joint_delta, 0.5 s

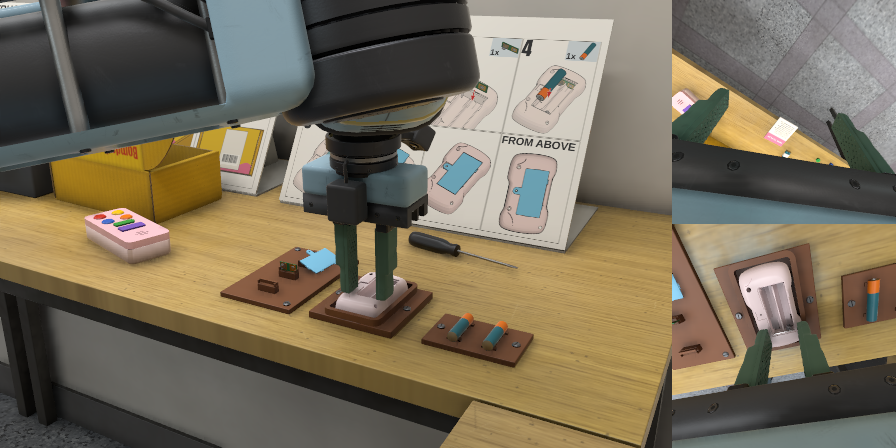R joints -2 103 22 95 98 -75 -145, 450 -558 840, 1 -2 -100, -41 -91 2, 29. L joints 150 9 -86 89 -62 98 -97, 431 -22 1072, 0 0 -100, 0 100 0, 110. Torso joints 332. Camera -213 -596 1145, 93 10 -34, 10 -100 -1

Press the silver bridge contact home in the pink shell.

R491515507482516502489500
